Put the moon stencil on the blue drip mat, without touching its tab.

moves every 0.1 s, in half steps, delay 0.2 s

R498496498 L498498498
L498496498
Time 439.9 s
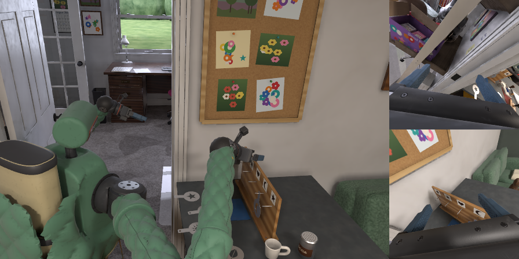C523 R559635503557542571578499438110e503645345 L437646613590542513530463412110e310712646

R496490499e507492503 L496490499e502496500
R496482499e507484503 L496484499e500490498
R496476499e507476503 L496478499e500482498
R498472498e507470503 L498472498e500476500
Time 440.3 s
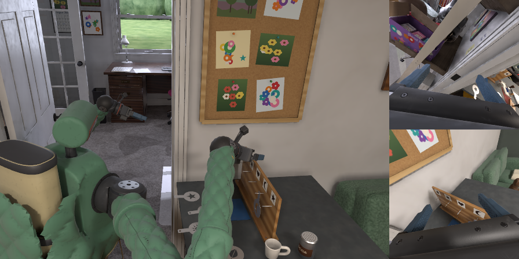C523 R559634503557542571578499438110e503645345 L437645613590542513530463412110e310712646

R498466498e507466503 L498466500e502470500
R498458498e507458503 L498460500e502464500
R496452501e507454505 L496452499e502458500
R496448499e509454505 L496448499e504456501
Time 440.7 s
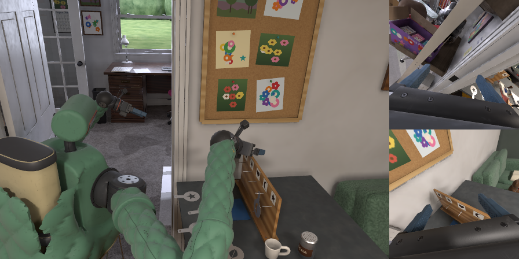C523 R559628503557542571578499438110e503639345 L437639613590542513530463412110e310706646

R496442499e509450507 L498442498e507450503
R498446498e507450505 L498446498e504452501
R498450500e507452505 L496452499e502456500
R498454498e507458505 L496456499e502462500
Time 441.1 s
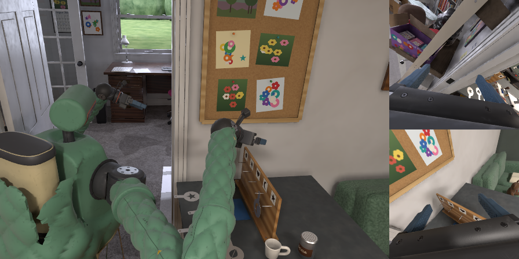C523 R559617503557542571578499438110e503630345 L437628612590542513530463412110e311696647

R496454499e507458505 L498454500e502460500
R496454499e507456503 L498456498e502460500
R498458498e507456503 L498460498e500464498
R498456498e507456503 L496456499e500462498
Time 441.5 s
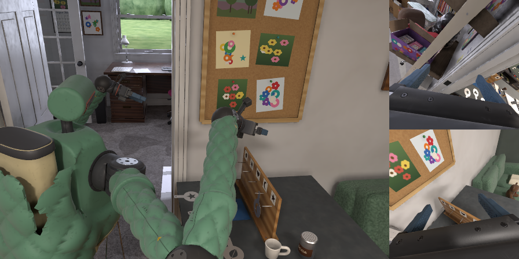C523 R559607503557542571578499438110e503620346 L437618613590542513530463412110e311686647

R496452499e507452505 L496452499e500458500
R496450499e507452505 L496452499e502458500
R496454499e507454505 L498456498e502460500
R498454500e509456505 L498454500e502460500
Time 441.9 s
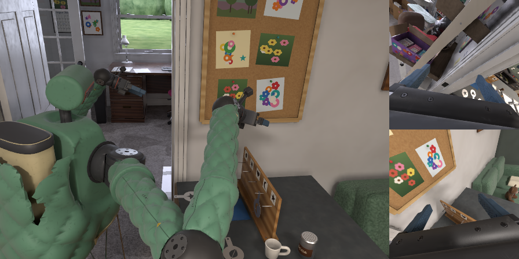C523 R559598503557542571578499438110e503611345 L437609612590542513530463412110e310677647

R498456498e507456505 L496456501e502460500
R496456499e507456505 L496456499e502462500
R496456499e507456505 L496458499e502462500
R496456499e509458505 L496456499e502462500
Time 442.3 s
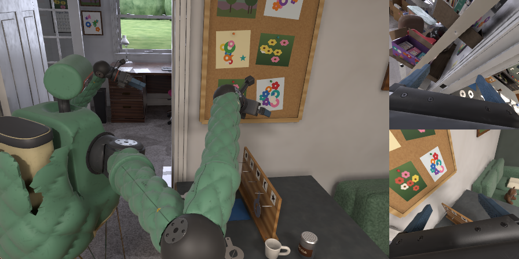C523 R560589503557542571578499438110e503602346 L437600613590542513530463412110e311668647

R498456498e509458505 L498458498e502462500
R498456498e507458505 L498458498e502464500
R496456499e507458505 L496458499e502464500
R496462499e507460503 L496462499e500468498
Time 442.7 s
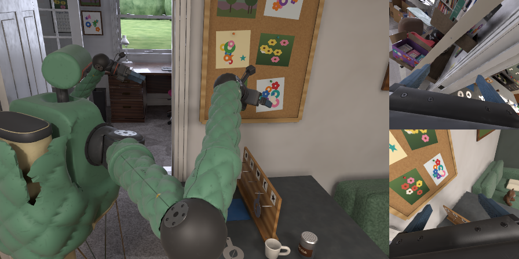C523 R559580503557542571578499438110e503593346 L437591613590542513530463412110e311659647

R496458499e507458505 L496460499e502464498
R496456499e509456505 L498456498e502462500
R496454499e509454505 L498454498e502460500
R498450498e509452505 L496450499e502456500
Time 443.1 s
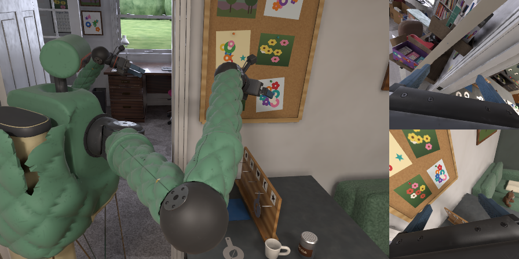C523 R559572503557542571578499438110e503584345 L437583613590542513530463412110e310651647

R498450498e507452505 L496452499e502456500
R496452499e509454505 L496454499e502458500
R496454499e509456505 L496456499e502462500
R496456499e507456505 L496456499e502462500
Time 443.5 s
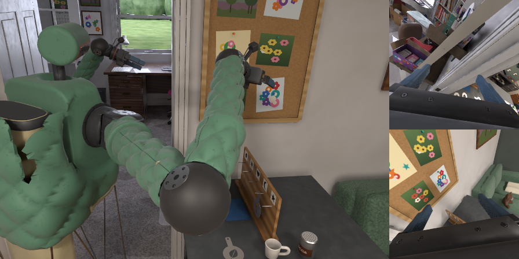C523 R560562503557542571578499438110e503575345 L437573613590542513530463412110e310641647

R496458499e507458505 L496458499e502464500
R496458499e509460505 L496458499e502464500
R496456499e509458505 L498458498e502464500
R496454499e509454505 L498456498e502460500
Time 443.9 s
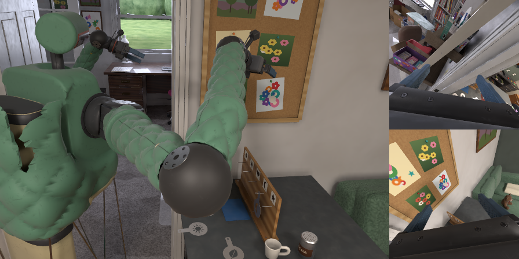C523 R559553503557542571578499438110e503566345 L437564613590542513530463412110e310632647

R496456499e507454505 L496456499e502462498
R496456499e507454505 L496456499e502462498
R496454499e507454505 L496456499e500460498
R496460499e507456503 L496460499e500464498
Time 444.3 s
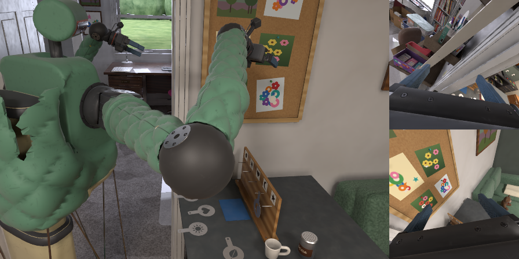C523 R559544503557542571578499438110e503557345 L437555613590542513530463412110e310623647

R496468499e507460503 L496468499e497472496
R498474498e507470503 L496474499e499478496
R498478498e509480505 L496480499e502484498
R496486499e509488505 L496488499e502492500
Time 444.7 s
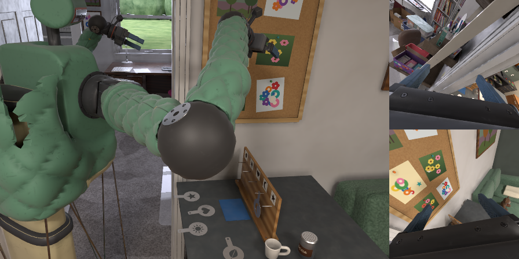C523 R559537503557542571578499438110e502548345 L437548613590542513530463412110e310615646

hold
R496494499 L496494501
hold
hold
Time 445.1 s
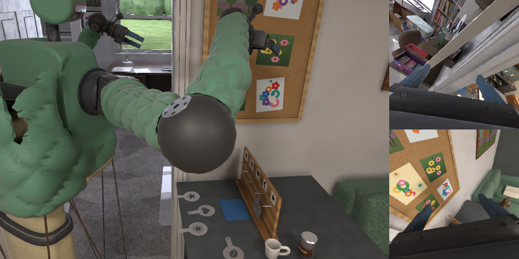C523 R559535503557542571578499438110e502545345 L437546613590542513530463412110e309612646

R507508503497500505500
R518524511493498509500
R532546521489498518500
R541566530486498525500
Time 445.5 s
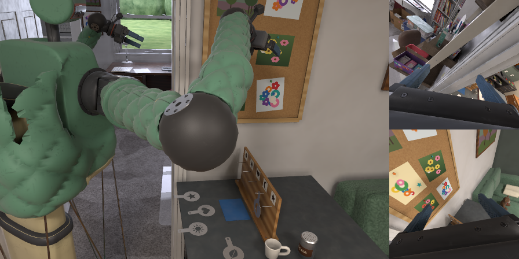C523 R561537504556544570579500438110e503545346 L437546613590542513530463412110e310612646

R542582534482500527500e575482551
R536588535478502528500
R524594535476506528500
R513596532476508526500 L493496497
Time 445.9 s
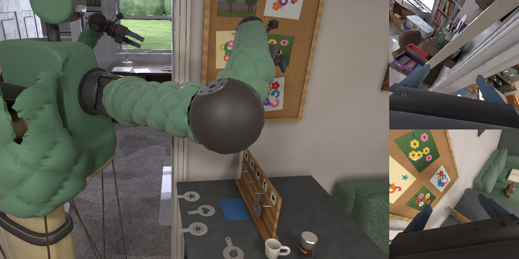C523 R570553511545561565579507438110e514541353 L437546613590542513530463412110e310612646

R503594530475510522500
R496600527473512523500e585504573
R490602524473516521500
R485604521472518517500
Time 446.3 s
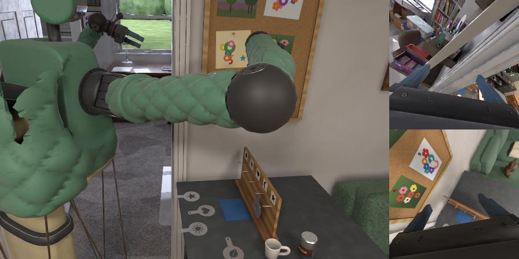C523 R573574518535580549573509432110e529537365 L437546613590542513530463412110e309612646

R476602516472518515500
R472598513474518512500
R467598507473520510500e573556577
R464600504473520508500
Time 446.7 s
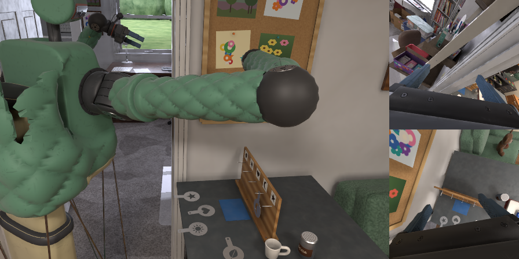C523 R570597523529592527563503422110e544539379 L437546613590542513530463412110e309612646

R461598498473520506500
R461596494474522502500
R460598490474522500500
R461594486475520498500
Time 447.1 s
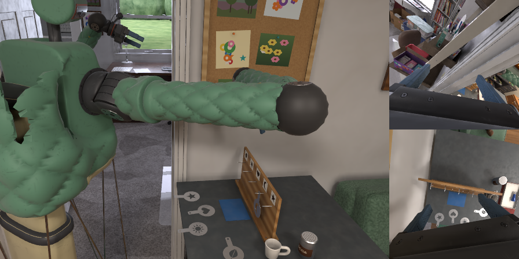C523 R563620523526596504550490414110e557550394 L437546613590542513530463412110e309612646

R460594480475520496500
R461596474477522494500
R465594469480522489500
R468592465482520487500
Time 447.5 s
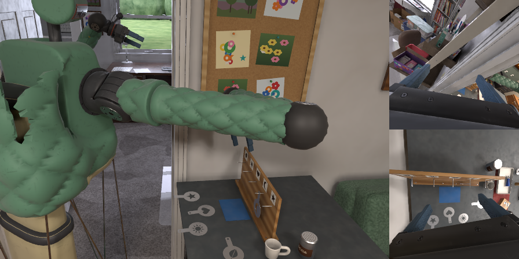C523 R556641520527595482536473411110e566565406 L437546613590542513530463412110e309612646

R476590461483516484500
R480590455487516480500
R486588452492514473500
R494582450497510470500
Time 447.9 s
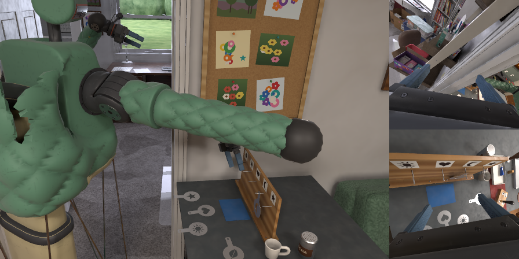C523 R550662512533588466519459411110e569578414 L437546613590542513530463412110e309612646

R502574449502506465500
R509560454508502464500
R514550461511496466500
R517538469513494468500
